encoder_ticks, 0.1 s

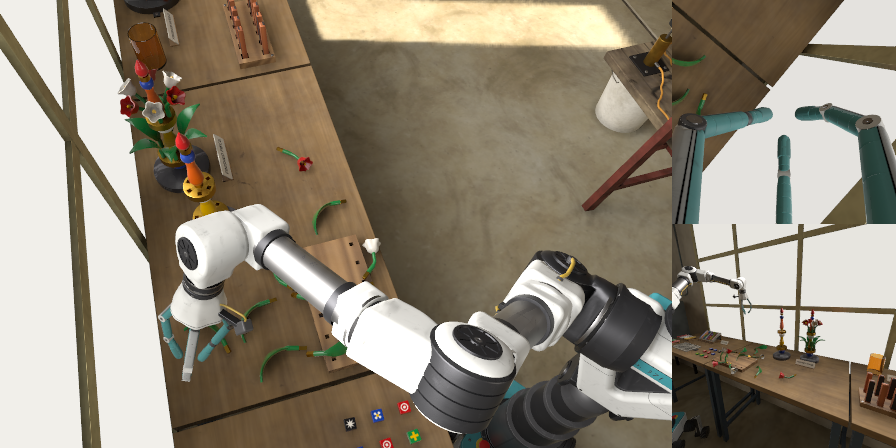R joints 130 4 96 101 77 78 100, 484 -640 366, 40 -3 -92, 84 -39 38, 30, tips 0 -22 200, 19 10 200, -18 11 199. Torso joints 402. Base. Camera 535 -295 1289, -40 -29 -87, -60 80 1
3523,2094,3146,3192,2925,2936,3189,30,0,-22,200,19,10,200,-18,11,199,402,0,0,2048

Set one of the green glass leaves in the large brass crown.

3478,2082,3166,3163,2875,2917,3031,30,0,-21,200,19,10,199,-19,11,199,402,0,0,2048
